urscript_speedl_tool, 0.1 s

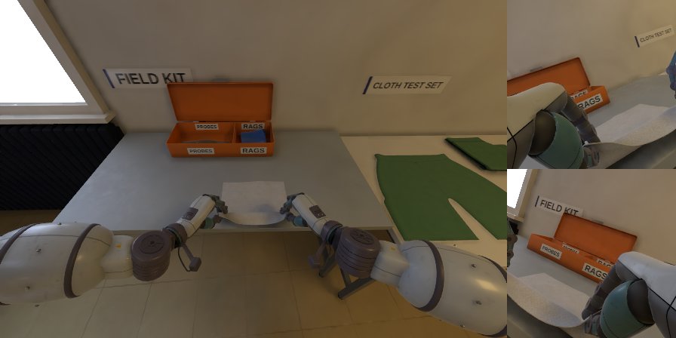R 114 561 342, -37 84 40, -22 -50 84, 0, tips 18 51 153, 28 65 155, 6 67 156. L -112 562 339, 37 83 41, -20 50 -84, 0, tips 20 -51 152, 29 -69 154, 6 -67 154. Base. Head 0 45. Camera 1447, 0 71 71, 100 0 0

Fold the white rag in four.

speedl(in_tool([-0.001, 0.020, -0.012, 0.14, 0.05, 0.07]), a=5) # right
rq_move(255) # right
set_thumb([-0.004, -0.032, 0.013]) # right
set_index([0.000, 0.000, 0.000]) # right
set_middle([0.000, 0.000, 0.000]) # right
speedl(in_tool([0.004, -0.021, -0.013, -0.16, 0.07, 0.00]), a=5) # left
rq_move(255) # left
set_thumb([-0.001, -0.010, -0.010]) # left
set_index([-0.002, 0.010, -0.010]) # left
set_middle([0.000, 0.000, 0.000]) # left
set_base([0.000, 0.000, 0.00])
set_head([0.00, 0.00])
